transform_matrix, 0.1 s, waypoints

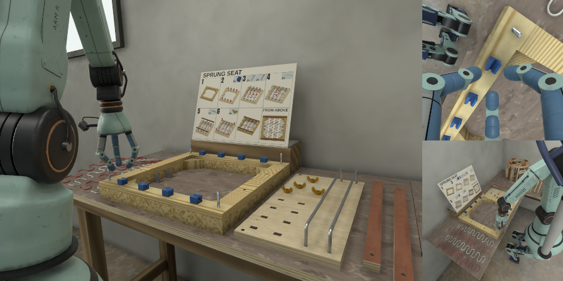R 251 175 94, 4 0 -100, 100 -1 4, 33, tips 0 -24 146, 22 12 146, -22 12 146. Base. Camera -200 -458 283, 81 56 -18, 56 -83 -4
matrix: 0.013 0.999 0.036 0.251 1.000 -0.013 -0.002 0.175 -0.002 0.036 -0.999 0.094; gripper: 0.033; thumb: 0.000 -0.024 0.146; index: 0.022 0.012 0.146; middle: -0.022 0.012 0.146
base: 0.000 0.000 0.000

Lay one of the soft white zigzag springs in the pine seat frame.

matrix: 0.013 1.000 0.028 0.251 1.000 -0.013 -0.003 0.175 -0.002 0.028 -1.000 0.093; gripper: 0.039; thumb: 0.000 -0.030 0.148; index: 0.027 0.015 0.148; middle: -0.026 0.015 0.148
